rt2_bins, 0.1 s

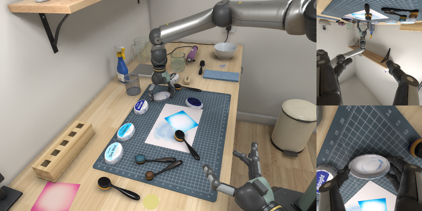R 384 -712 760, 0 0 -100, -100 5 0, 92, tips 0 -55 145, 23 48 146, 0 55 146, -23 43 146. L 465 -149 903, 0 -100 0, 100 0 0, 83, tips 0 51 145, 23 -99 132, 0 -49 147, -23 -99 132. Camera 758 122 1393, -31 -73 -61, -90 43 -7

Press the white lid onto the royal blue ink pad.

0 128 129 133 128 128 128 98 128 128 128 128 128 128 128 128 128 128 128 128 128 128 128 128 128 128 86 128 128 128 128 128 128 128 128 128 128 128 128
